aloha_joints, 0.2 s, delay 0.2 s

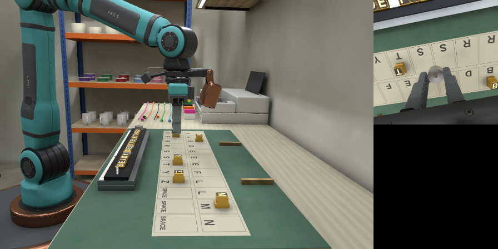R joints 14 -1 113 0 68 -32, 605 -139 89, 0 0 -100, -30 95 0, 26. Camera 777 -854 263, -19 96 -22, 98 20 3
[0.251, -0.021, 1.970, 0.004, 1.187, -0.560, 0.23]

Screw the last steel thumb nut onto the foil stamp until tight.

[0.427, -0.010, 1.956, 0.000, 1.188, -1.626, 0.00]
